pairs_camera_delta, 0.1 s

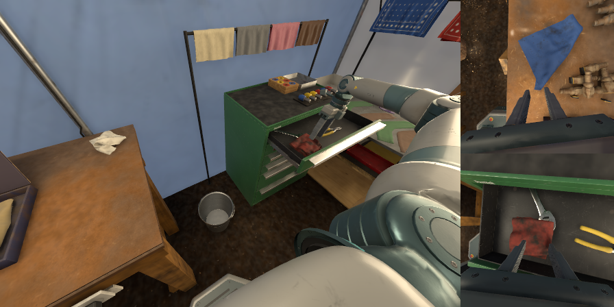R 444 -92 820, -19 72 66, 85 -23 48, 60. L -851 350 237, -12 75 65, -64 -56 52, 38. Base. Head -30 45. Camera 587, 0 -71 -71

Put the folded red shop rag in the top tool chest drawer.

R: position x=-27 y=+16 z=-12 rotation rx=+2.0 ry=+5.0 rz=-4.3 | L: position x=+0 y=+0 z=+0 rotation rx=+0.1 ry=+0.0 rz=+0.0 | base forward=+0 left=+0 turn_left=+0.0 | head pan=+0.1 tilt=+0.0
